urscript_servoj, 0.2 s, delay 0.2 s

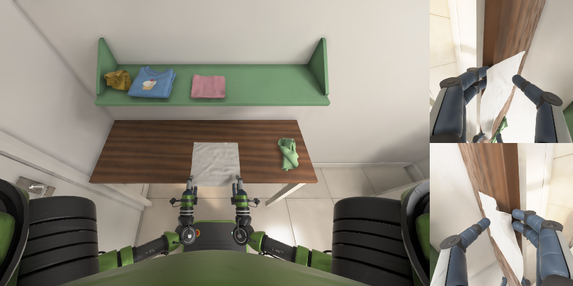R joints -66 -35 100 -112 -75 -55, 356 -111 822, 89 5 -46, -47 7 -88, 37, tips 0 -28 145, 12 26 147, -12 26 147. L joints -66 -35 101 -112 -74 -54, 355 113 821, 88 -6 -47, 47 7 88, 36, tips 0 27 145, 12 -26 146, -12 -26 146. Torso joints 625. Base. Camera 99 0 1616, 52 0 -85, 0 -100 0
servoj([-1.1578, -0.6097, 1.7534, -1.9475, -1.3031, -0.9579]) # right
rq_move(180) # right
set_thumb([0.000, -0.028, 0.145]) # right
set_index([0.012, 0.026, 0.147]) # right
set_middle([-0.012, 0.026, 0.147]) # right
servoj([-1.1484, -0.6174, 1.7598, -1.9508, -1.2884, -0.9509]) # left
rq_move(182) # left
set_thumb([0.000, 0.027, 0.145]) # left
set_index([0.012, -0.026, 0.146]) # left
set_middle([-0.012, -0.026, 0.146]) # left
set_torso([0.625])
set_base([0.000, 0.000, 0.0000])

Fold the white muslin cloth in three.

servoj([-1.2301, -0.5826, 1.6885, -1.9389, -1.3890, -0.9413]) # right
rq_move(181) # right
set_index([0.012, 0.027, 0.147]) # right
servoj([-1.1682, -0.6126, 1.7433, -1.9438, -1.3094, -0.9464]) # left
rq_move(207) # left
set_thumb([0.000, 0.020, 0.145]) # left
set_index([0.012, -0.019, 0.146]) # left
set_middle([-0.012, -0.019, 0.146]) # left
